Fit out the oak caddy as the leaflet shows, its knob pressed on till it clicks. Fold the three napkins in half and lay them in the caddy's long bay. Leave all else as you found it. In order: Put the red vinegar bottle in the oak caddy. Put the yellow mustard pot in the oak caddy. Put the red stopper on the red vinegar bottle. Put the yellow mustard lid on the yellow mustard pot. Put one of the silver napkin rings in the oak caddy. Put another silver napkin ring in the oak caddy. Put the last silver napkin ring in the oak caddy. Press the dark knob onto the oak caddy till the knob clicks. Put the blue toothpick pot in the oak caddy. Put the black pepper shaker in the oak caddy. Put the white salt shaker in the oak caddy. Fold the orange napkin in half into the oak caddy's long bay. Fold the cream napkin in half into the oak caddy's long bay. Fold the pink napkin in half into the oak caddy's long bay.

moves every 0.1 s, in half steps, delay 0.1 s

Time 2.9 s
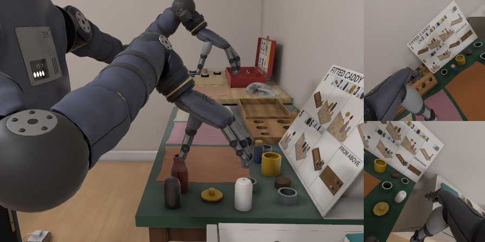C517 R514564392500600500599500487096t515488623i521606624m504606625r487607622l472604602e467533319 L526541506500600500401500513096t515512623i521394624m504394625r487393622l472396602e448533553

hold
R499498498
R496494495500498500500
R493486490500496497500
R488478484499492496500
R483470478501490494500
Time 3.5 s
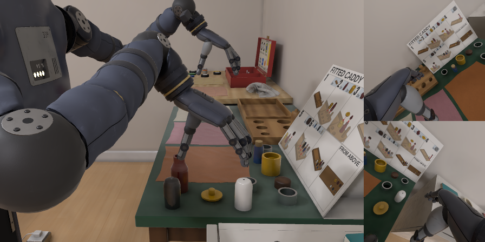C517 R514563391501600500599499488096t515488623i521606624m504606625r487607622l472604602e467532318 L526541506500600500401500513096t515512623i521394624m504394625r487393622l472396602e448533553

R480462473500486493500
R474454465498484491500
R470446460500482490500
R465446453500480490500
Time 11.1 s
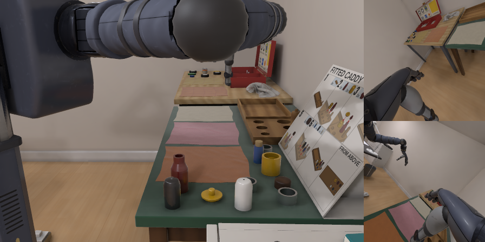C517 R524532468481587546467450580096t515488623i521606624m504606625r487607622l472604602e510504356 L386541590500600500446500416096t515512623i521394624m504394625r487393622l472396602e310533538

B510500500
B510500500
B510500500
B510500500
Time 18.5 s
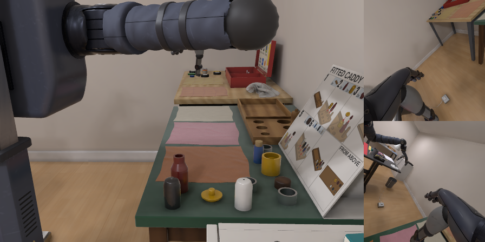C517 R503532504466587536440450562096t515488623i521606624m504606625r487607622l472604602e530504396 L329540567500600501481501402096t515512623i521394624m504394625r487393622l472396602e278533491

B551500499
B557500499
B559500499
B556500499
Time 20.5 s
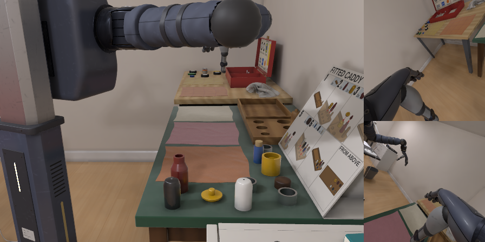C517 R526532518476587544458450576096t515488623i521606624m504606625r487607622l472604602e526504409 L375541625500600500456500410096t515512623i521394624m504394625r487393622l472396602e304533563

B500500432
B500500428
B500500425
R500500497 L500500500 B500500422
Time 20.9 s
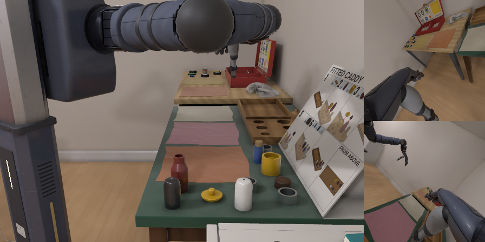C517 R533532493486587548475450583096t515488623i521606624m504606625r487607622l472604602e510504387 L407541628500600500438500421096t515512623i521394624m504394625r487393622l472396602e324533582

B500500419
B500500417
B500500416
B500500415
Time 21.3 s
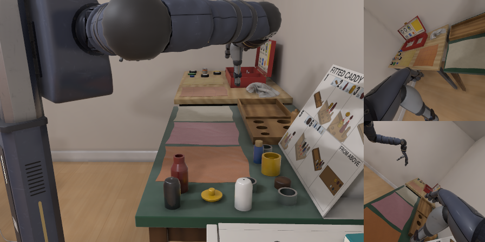C517 R533532463498587550495450587096t515488623i521606624m504606625r487607622l472604602e486504365 L444541625500600500421500439096t515512623i521394624m504394625r487393622l472396602e352533600

B500500413
L502500499 B500500413
B500500413
L500500500 B500500414
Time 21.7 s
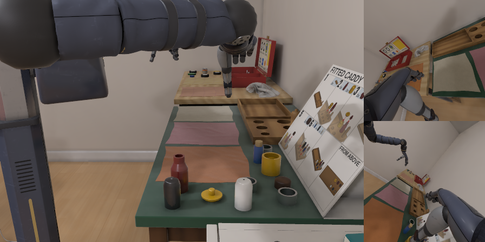C517 R526532431510587549518450585096t515488623i521606624m504606625r487607622l472604602e455504349 L482541611500600500408500461096t515512623i521394624m504394625r487393622l472396602e386533610

B500500415
B500500416
B500500418
B500500421
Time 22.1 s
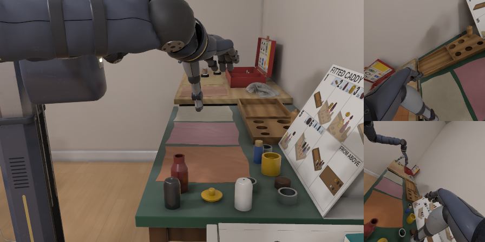C517 R511532404522587545539450578096t515488623i521606624m504606625r487607622l472604602e422504342 L513541588500600500401500485096t515512623i521394624m504394625r487393622l472396602e421533612

B500500424
B500500427
L498500501 B500500430
B500500434
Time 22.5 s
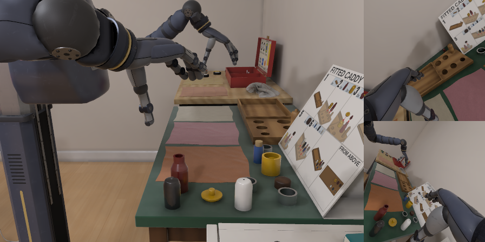C517 R492532383532587538555450567096t515488623i521606624m504606625r487607622l472604602e391504343 L536541562500600500400500508096t515512623i521394624m504394625r487393622l472396602e452533606

B500500438
R501500502 B500500443
B500500448
B500500453
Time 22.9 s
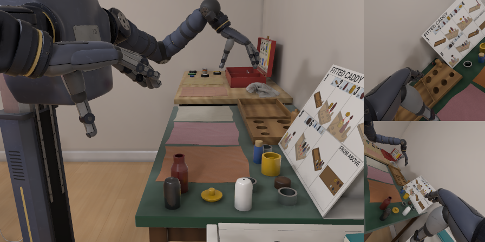C517 R474532370538587532566450556096t515488623i521606624m504606625r487607622l472604602e367504349 L549541538500600500403500526096t515512623i521394624m504394625r487393622l472396602e475533596

B500500459
L500498503 B500500464
B500500470
B500500476
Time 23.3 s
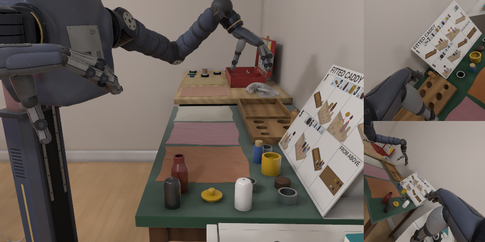C517 R461532363542587527572450548096t515488623i521606624m504606625r487607622l472604602e351504355 L556540521500600500407500537096t515512623i521394624m504394625r487393622l472396602e490533587

R501500502 B500500482
L500502503 B500500488
R503500500 B500500494
hold
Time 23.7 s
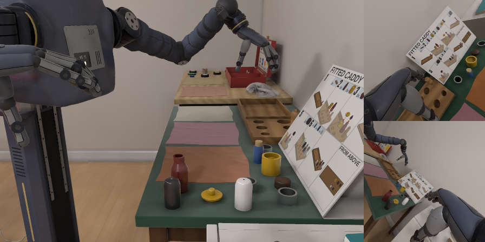C517 R456532361543587525575450544096t515488623i521606624m504606625r487607622l472604602e344504359 L558541515500600500409500542096t515512623i521394624m504394625r487393622l472396602e496533582

hold
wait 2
Li501500500r500513502l500503502
Li502500500m501500500r501546492l502524507
Li502500500m502500500r502561468l506556494
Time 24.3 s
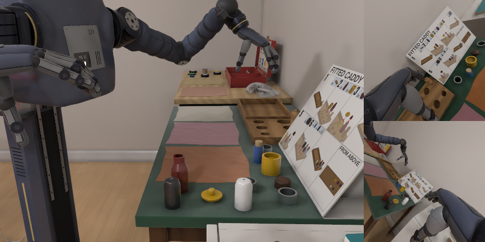C517 R456532360543587525575450544096t515488623i521606624m504606625r487607622l472604602e344504359 L558541515500600500409500542096t515512623i521394624m504394625r487396622l472396603e496533582

Lr502549450l507561465
Lr502522458l504538454
Lr501505479l501509465
Ll500500488
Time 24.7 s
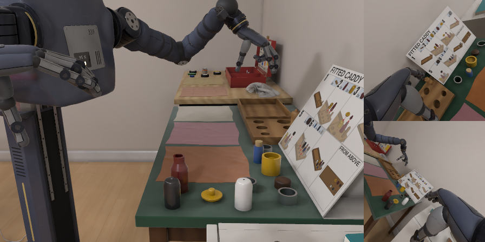C517 R456532361543587525575450544096t515488623i521606624m504606625r487607622l472604602e344504359 L558541515500600500409500542096t515512623i523394624m506394625r490460577l479462575e496533582

Lt500499501i501503501m500502500r500499494l501499495
L498500497t500490501i501513501m500510500
L495502494t500489501i500515501m500512500
L489504486500502500500t500486501i500512500m500512500
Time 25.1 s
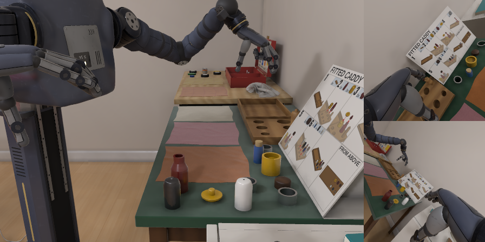C517 R456532361543587525575450544096t515488623i521606624m504606625r487607622l472604602e344504359 L558541514500600500409500542096t515509624i524399626m506397625r490460567l479461560e496533582

L483506478t500496501i500499500m500501500
L478508467500504500500t500482501i500506501m500508500r500500498l500500498
L470512460500504500500t500497500i500502500m500504500r500500499l500500499
L464516452500506500500t500486500i499508500m500508500r500500499l500500499
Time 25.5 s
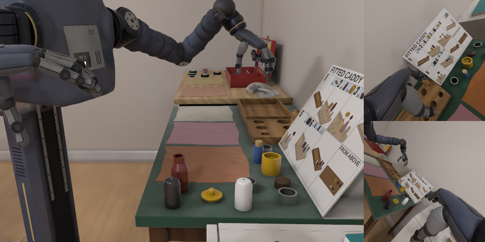C517 R456532361543587525575450544096t515488623i521606624m504606625r487607622l472604602e344504359 L555542510500600500410500543074t515496625i524409626m506407625r490460566l479461559e498534580

L458518444500506500500t500505499i500497499m500501500
L455518439500506500500i500498499r500500501l500500501
L455518439500506500500
L455520436500508500500
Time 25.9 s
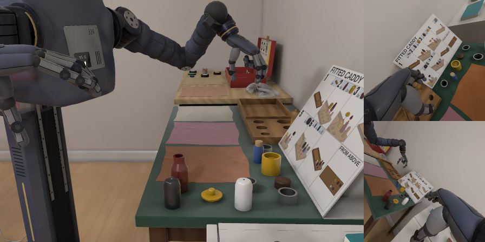C517 R456532361543587525575450544096t515488623i521606624m504606625r487607622l472604602e344504359 L546546498500600500412500547065t515492625i524412625m506412625r490460565l479461559e501538575

L455520436498508501500
L454520437498508501500
L454518437500506500500
L454518437500506500500
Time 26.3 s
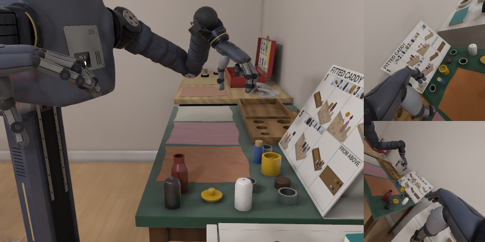C517 R456532361543587525575450544096t515488623i521606624m504606625r487607622l472604602e344504359 L536550484500600500414500552068t515495624i524411625m506412625r490460566l478461560e506544565

L454518437500508500500e525512449
L455520439500508500500e523506451
L455520439500506500500e524508445
L454520437498506501500e524504445
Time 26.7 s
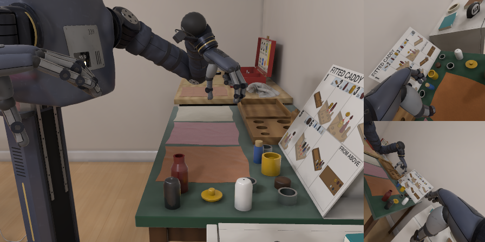C517 R456532360543587525575450544096t515488623i521606624m504606625r487607622l472604602e344504359 L527554471500600500417500556068t515495624i524411625m506412625r490460566l478461560e512548553

L455518436498508501500e520506440
L455518436500508500500e521504437
L455520439500506500500e518500437
L455520439500506500500e511506434
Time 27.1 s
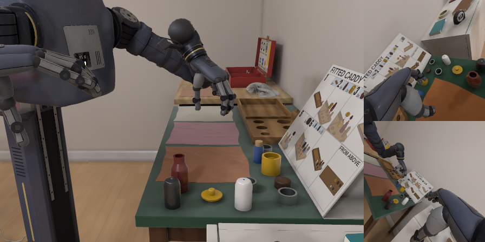C517 R456532360543587525575450544096t515488623i521606624m504606625r487607622l472604602e344504359 L517558457500600500420500560068t515495624i524411625m506412625r490460566l478461560e517549540

L454518437498508501500e502516429
L455518439498508501500e496518428
L456518441500506500500
L458518444500506500500
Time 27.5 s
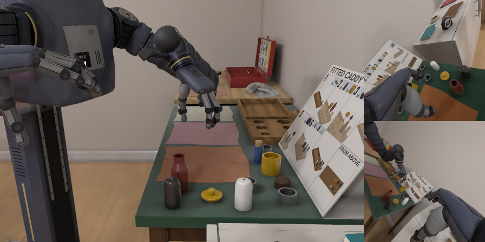C517 R456532360543587525575450544096t515488623i521606624m504606625r487607622l472604602e344504359 L507563444500600500423500564068t515495624i524411625m506412625r490460566l478461560e518552525

L463516450500506500500
L470512460500504500500
L476508468499504498500
L483506478
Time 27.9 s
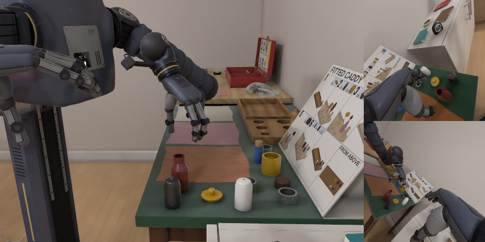C517 R456532360543587525575450544096t515488623i521606624m504606625r487607622l472604602e344504359 L499566433500600501426500567068t515495624i524411625m506412625r490460566l478461560e516554512

L490504487
L494502495
L499502498
hold
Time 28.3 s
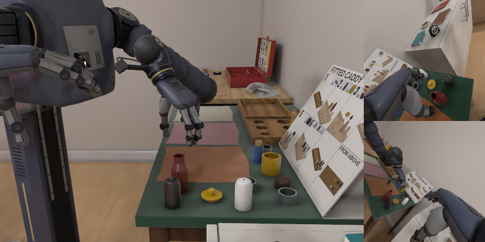C517 R456532360543587525575450544096t515488623i521606624m504606625r487607622l472604602e344504359 L497567429501600500427500568068t515495624i524411625m506412625r490460566l478461560e515555508

hold
L498504501
L498510501
L500520503500500503500
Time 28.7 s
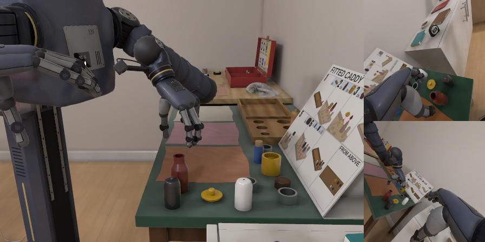C517 R456532360543587525575450544096t515488623i521606624m504606625r487607622l472604602e344504359 L496568429501600500427500568068t515495624i524411625m506412625r490460566l478461560e515555509

L500530503
L500542503
L497550502
L500552503e492514526
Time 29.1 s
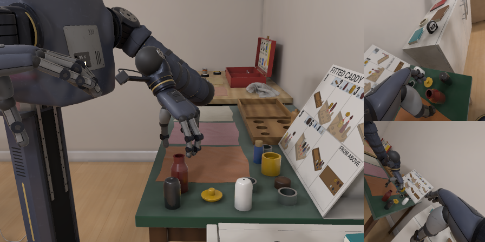C517 R456532360543587525575450544096t515488623i521606624m504606625r487607622l472604602e344504359 L496575430499600500427500568068t515495624i524411625m506412625r490460566l478461560e513558512

L498552501e492512523
L500544500
L500536500
L500524500
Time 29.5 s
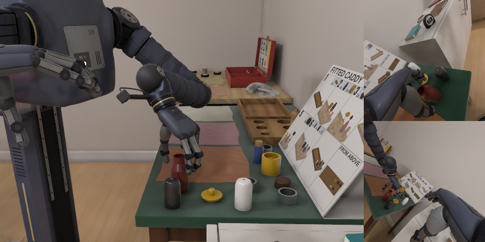C517 R456532360543587525575450544096t515488623i521606624m504606625r487607622l472604602e344504359 L496585430499600500427499568068t515495624i524411625m506412625r490460566l478461560e511561517

L500514500
hold
hold
hold
